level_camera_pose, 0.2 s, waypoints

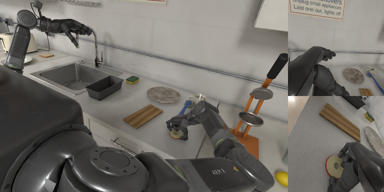R 194 552 609, 1 100 0, -63 1 78, 36, tips 15 12 110, 15 82 110, 7 43 75, -10 40 66, -21 39 59. L -280 169 830, 81 59 -4, -32 37 -87, 96, tips 15 12 123, 21 -106 124, 4 -106 125, -13 -107 122, -28 -104 102. Camera 552, 4 49 87, 100 -7 0
R548638402501600500437501578036t500500500i500500500m500500500r500500500l500500500 L430542458581559496468537413096t500500500i500500500m500500500r500500500l500500500

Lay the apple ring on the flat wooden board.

R548639403500600500437500578020t500503502i500495502m500500498r500500499l500501499
